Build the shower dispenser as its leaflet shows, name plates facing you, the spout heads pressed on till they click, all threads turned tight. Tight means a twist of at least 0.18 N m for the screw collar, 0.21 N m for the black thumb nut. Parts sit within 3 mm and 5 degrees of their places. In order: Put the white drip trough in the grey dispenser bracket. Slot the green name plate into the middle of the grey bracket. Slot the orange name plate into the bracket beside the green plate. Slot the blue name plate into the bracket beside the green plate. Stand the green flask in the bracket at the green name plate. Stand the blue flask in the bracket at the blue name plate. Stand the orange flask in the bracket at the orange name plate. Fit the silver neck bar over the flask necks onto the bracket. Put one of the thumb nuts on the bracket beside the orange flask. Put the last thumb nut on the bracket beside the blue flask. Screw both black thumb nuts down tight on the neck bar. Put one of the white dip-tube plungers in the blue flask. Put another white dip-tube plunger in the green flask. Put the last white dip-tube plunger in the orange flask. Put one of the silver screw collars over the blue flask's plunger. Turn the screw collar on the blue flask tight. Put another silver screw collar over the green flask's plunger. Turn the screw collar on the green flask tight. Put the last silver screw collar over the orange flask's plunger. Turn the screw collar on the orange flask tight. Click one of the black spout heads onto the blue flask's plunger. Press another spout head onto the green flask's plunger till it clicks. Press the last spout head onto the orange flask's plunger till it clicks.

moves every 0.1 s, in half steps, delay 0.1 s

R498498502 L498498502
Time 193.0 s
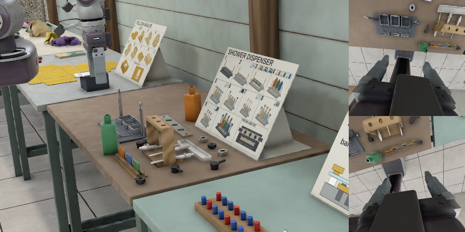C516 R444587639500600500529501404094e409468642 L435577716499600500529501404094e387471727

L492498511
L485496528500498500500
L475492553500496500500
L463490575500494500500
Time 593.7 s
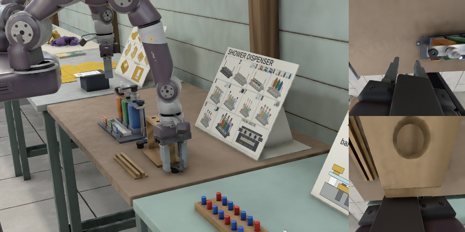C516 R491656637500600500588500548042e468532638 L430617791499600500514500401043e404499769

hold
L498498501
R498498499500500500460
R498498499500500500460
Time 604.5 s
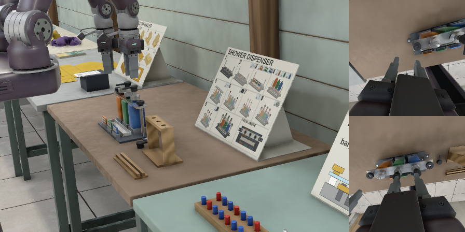C516 R459607734496600501538502408039e434500691 L433610776499600501489501401043e404492756

R563500405498502499500 L518496397498538499500
R561500405498504499500 L517496399498536501500
R561500405 L519498400498536501500
R561500405499502498500 L519498400498536499500
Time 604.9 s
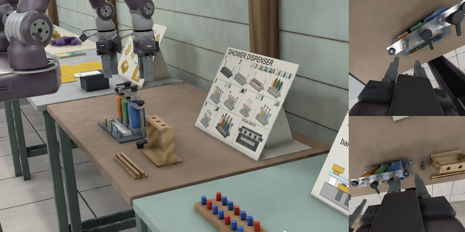C516 R471607717497600501536502407039e439498683 L437610757499600501465501406043e406491747

R563500405499504498500 L518496397496538499500
R563500405497504497500 L518496397496538499500
R561500405 L520496398498536499500
R557500412499502498500 L519498400498536499500
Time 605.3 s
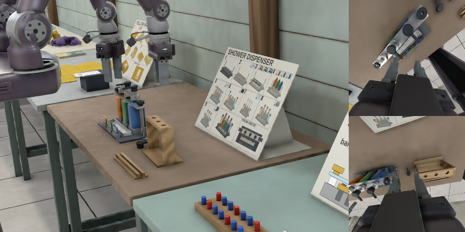C516 R486607696498600500534501406039e448498671 L442609734499600501439500421043e409491731

R553500419499504498500 L517498399496536501500
R539500440 L517496401496536501500
R525500461 L519498401498538499500
R511498482 L516510403498538499500
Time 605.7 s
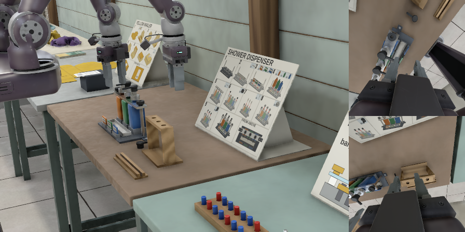C516 R497608681498600501532501405039e452500664 L446608713499600501420500440043e410493720

L515528409496536499500
L512552427496536499500
L510574447498536499500
L506584471498534499500
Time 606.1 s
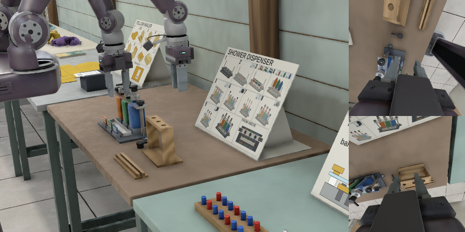C516 R498608679499600500532500405039e452500663 L450617696499600501407499464043e416503709

L501580488498530499500
L496560499498522499500
L496540501499520498500
L498518501499542498500
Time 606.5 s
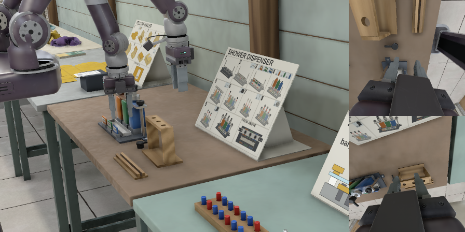C516 R498608679499600500532500405039e452500663 L450631693498600501402498482043e421512706

L498506501498568499500
L498500501498582499500
L498498501499586498500
L498498501501586498500
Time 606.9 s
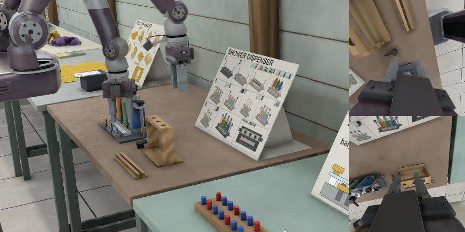C516 R498608679499600500532500405039e452500663 L450633693499600500406499533043e422514706

L498498501500584500500
L498498499500584500500
L498498499499578498500
L498498501499550498500
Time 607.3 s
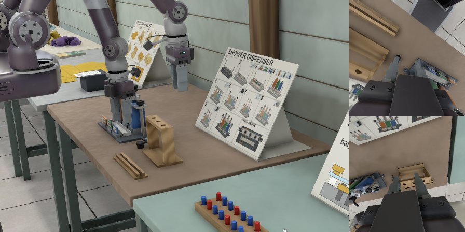C516 R498608679499600500532500405039e452500663 L450633693499600500443499582043e422514706

L498498501500518500500
hold
hold
hold
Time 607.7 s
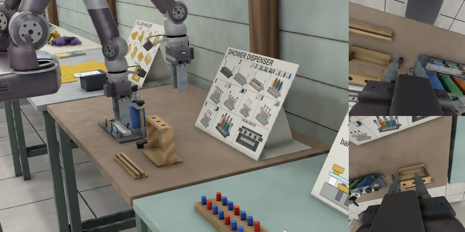C516 R498608679499600500532500405039e452500663 L450633693499600500456500590043e422514706

hold
hold
R497498503
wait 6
L504504501501506496500
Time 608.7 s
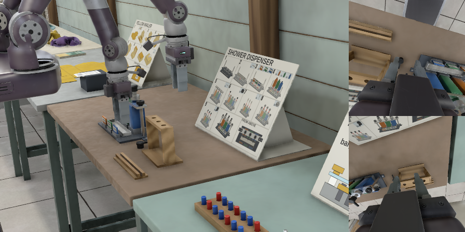C516 R498608680499600500532500405039e452500664 L450633693499600500456500590043e422514706

L512512503500514494500
L520520503501522490500
L526526503502528486500
L528528504502532484500
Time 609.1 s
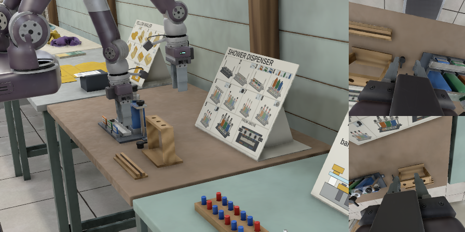C516 R498608680499600500532500405039e452500664 L454637693504600500467501594043e423517705

L530530504503532482500
L528528504504532485500
L524524503504528487500
L518518503503520488500
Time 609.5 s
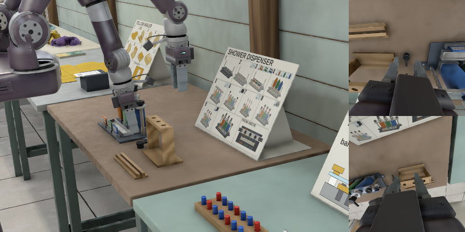C516 R498608680499600500532500405039e452500664 L461643694515599501490501600043e425524705

L512510501503514490500
L506502502
hold
hold
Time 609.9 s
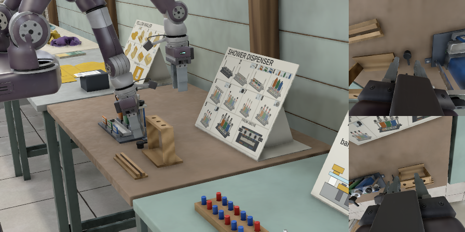C516 R498608680499600500532500405039e452500664 L463645694520598501499500600043e424526705

hold
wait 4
L498512499
L496526499
L496536501
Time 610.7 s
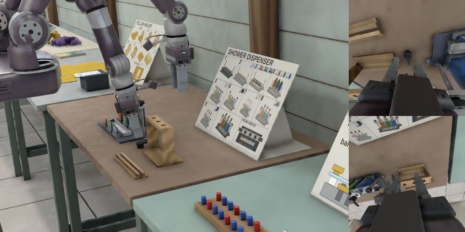C516 R498608680499600500532500405039e452500664 L463647694520598501499500600043e424529705

L498536501
L498530501
L498522501501500498500
L498510499
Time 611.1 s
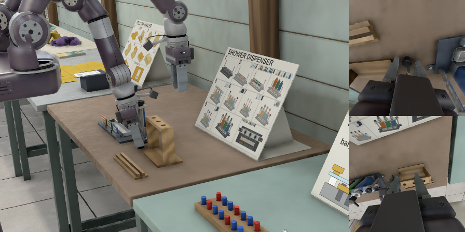C516 R498608680499600500532500405039e452500664 L463654694520598501499499600043e425534705

hold
hold
L498498501500500500460
L498498501500500500460
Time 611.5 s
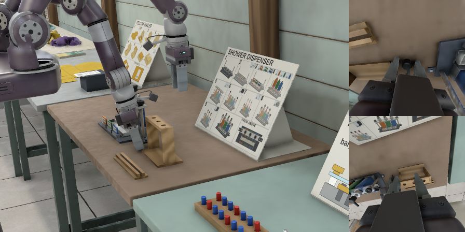C516 R498608680499600500532500405039e452500664 L463655694521598501499499600043e424536705

L498498501500500500460
L498498501500500500490
L498498501500500500490
L498498501500500500490
hold
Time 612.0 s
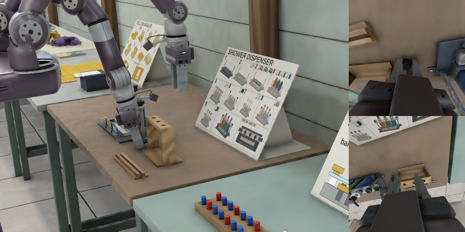C516 R498608680499600500532500405039e452500664 L463655694520598501499499600025e425536705

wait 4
L494486500
L489474501499496502500
L485476500496488505500
L479484500495480509500
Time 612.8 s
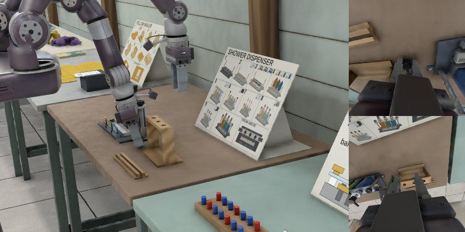C516 R498608680499600500532500405039e452500664 L462652694519598501496500600025e425532705

R498498501 L473490501497474512500
L469492500496472513500
L469492500496470513500
L468492502496470513500
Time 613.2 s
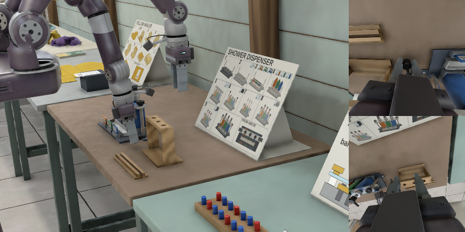C516 R498608680499600500532500405039e452500664 L458650693512599501480501598025e426529704

L471490500498474514500
L473492501499478512500
L481494501500484508500
L487494503498488506500
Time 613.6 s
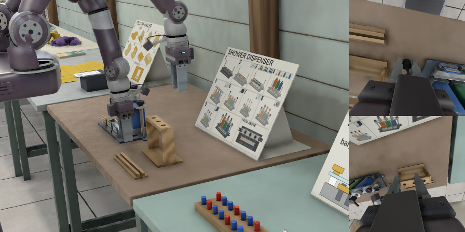C516 R498608680499600500532500405039e452500664 L451649693502600501459500591025e427526703

L494480500499488502500
L496460501500486500500
L498436501500478500500
L498418501500470500500
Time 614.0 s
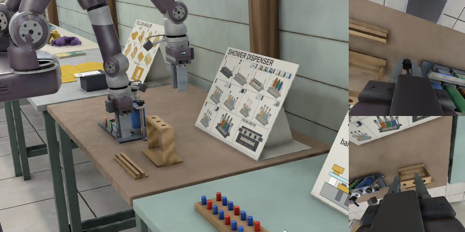C516 R498608680499600500532500405039e452500664 L450643694500600501450500587025e425519704

L498404501500466500500
L498402506499466502500
L500404523501464502500
L503412540501464502500
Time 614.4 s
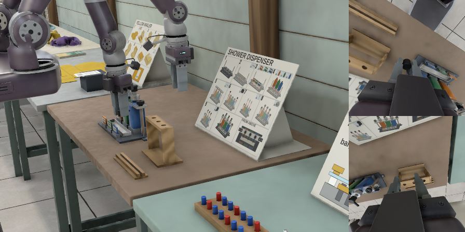C516 R498608680499600500532500405039e452500664 L450623694501600500430500571025e417503709

L505428564500464500500
L508448583500464500500
L509468594502464501500
L510480600502464501500
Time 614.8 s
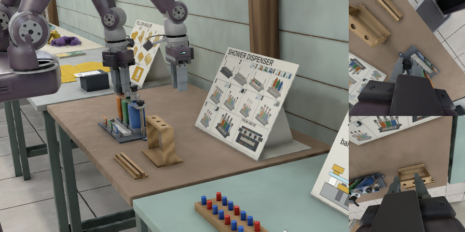C516 R498608680499600500532500405039e452500664 L452609709500600500414501550025e413494721

L509486602502464501500
L509486602502464501500
L511486603502464501500
L511486603502464499500
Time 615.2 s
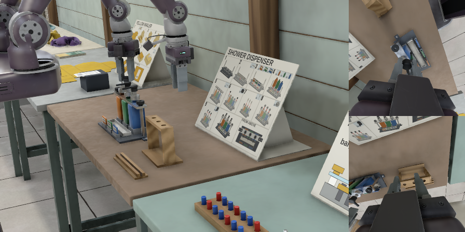C516 R498608680499600500532500405039e452500664 L454606730500600499403500526025e413493733

L509488602502464499500
L510488600502464501500
L509488596502466501500
L507488587504470501500
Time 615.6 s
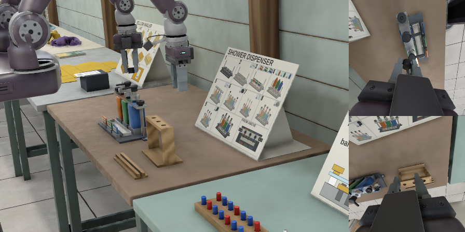C516 R498608680499600500532500405039e452500664 L456604748500600499400500503025e413493741

L505492564504478499500
L503496540502478499500
L500496521501452498500
L498498506500420500500
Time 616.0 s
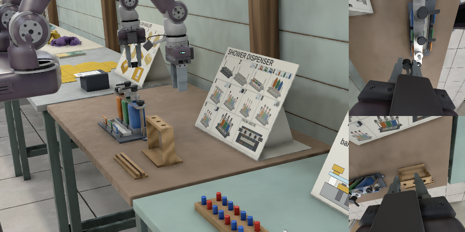C516 R498608680499600500532500405039e452500664 L458603762500600500401500483025e413494748

L498498499500404500500
L498498499500402500500
L498498499500402500500
L498500499498402499500
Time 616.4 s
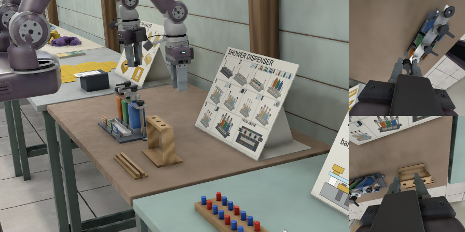C516 R498608680499600500532500405039e452500664 L458602763500600501432501427025e413494748

L498500499499402498500
L498498501501408498500
L498498499500442500500
hold
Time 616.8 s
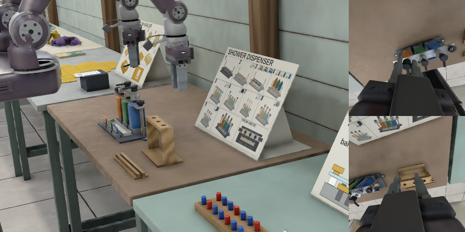C516 R498608680499600500532500405039e452500664 L458603763500600501496501400025e413494748

L498498499
L498498499500500500500
hold
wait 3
L498498501500498500500
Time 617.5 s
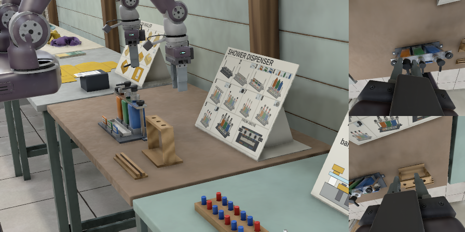C516 R498608680499600500532500405039e452500664 L458603763500600501505501400025e413494748

hold
hold
hold
L484504498498500506500
L468510495499500512500
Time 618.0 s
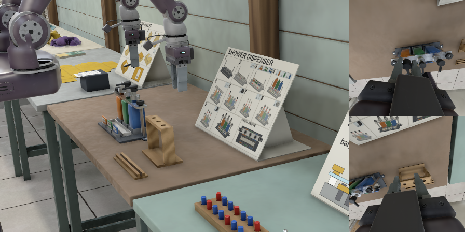C516 R498608680499600500532500405039e452500664 L458603763499600501506501400025e413494749

L452516495499500520500
L443520495499500525500
L454516496499500520500
L468510497500500515500
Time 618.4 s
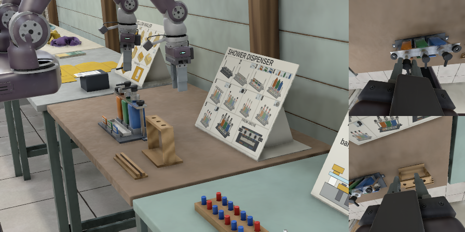C516 R498608680499600500532500405039e452500664 L448606762485599500506501400025e415496749

L482504499500500508500
hold
hold
hold
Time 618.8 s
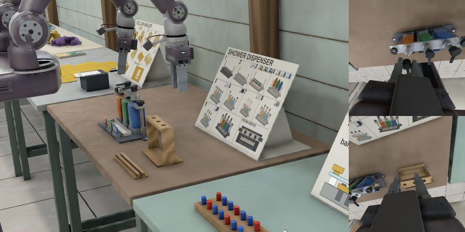C516 R498608680499600500532500405039e452500664 L445607762480598499506501400025e415497749

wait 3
L496512499
L497526497
L497530497499500502500
L496524499
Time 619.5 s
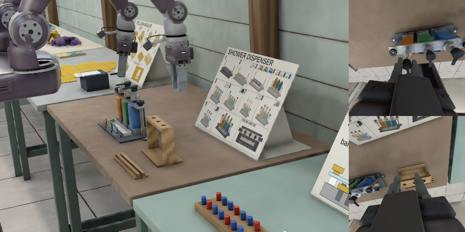C516 R498608680499600500532500405039e452500664 L445611761479598499506500400025e417499750

L496514499
L496506499
L498502499
L498502499
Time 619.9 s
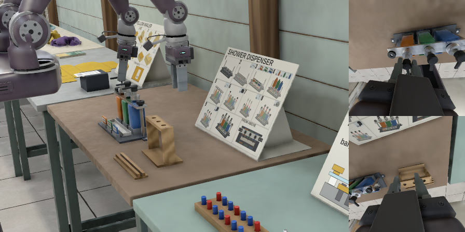C516 R498608680499600500532500405039e452500664 L445614761478598499506500400025e419501750

L498504499
L498504499
L498504499498500499500
hold
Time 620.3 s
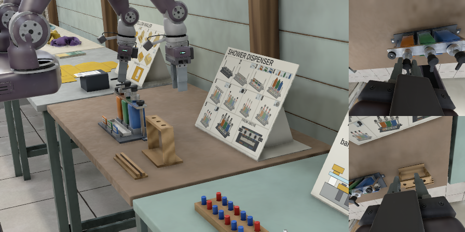C516 R498608680499600500532500405039e452500664 L445615761479598499506500400025e419502750

hold
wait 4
L496506499
L496510499
L498512499
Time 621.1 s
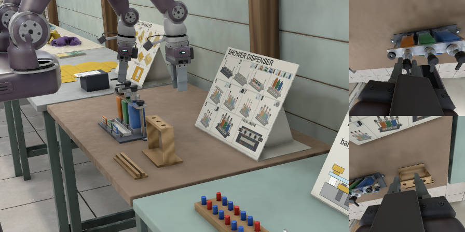C516 R498608680499600500532500405039e452500664 L445616761479598499506500400025e419502750

L496514499
L496516499
L496518499
hold
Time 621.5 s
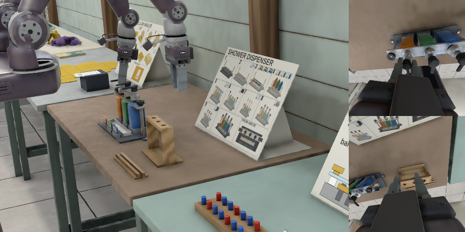C516 R497608680499600500532500405039e452500664 L445617761479598499506500400025e420503751

hold
L496508499
L496502499
L496498499
L496494499
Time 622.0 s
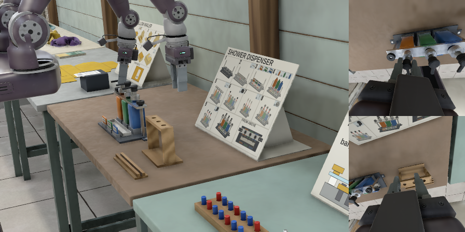C516 R498608680499600500532500405039e452500664 L445617761479598499506500400025e420503751

hold
hold
hold
hold
hold
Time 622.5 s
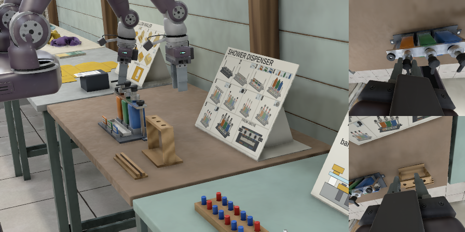C516 R498608680499600500532500405039e452500664 L445617761479598499506500400025e420503751

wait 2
L498498499
L498502499
L498506499
L498510499
hold
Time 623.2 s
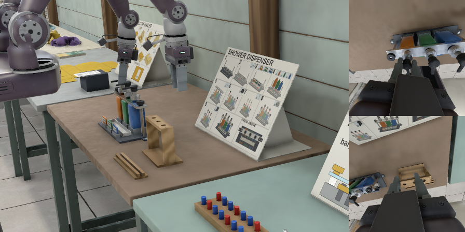C516 R497608680499600500532500405039e452500664 L445617761479598499506500400025e420503751

hold
L496506499
L496502499500500500515
L496500499
L498498499
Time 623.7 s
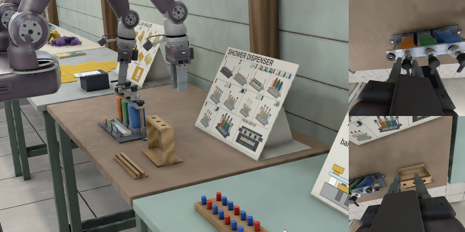C516 R498608680499600500532500405039e452500664 L445617761478598499506500400040e420504751

hold
hold
hold
hold
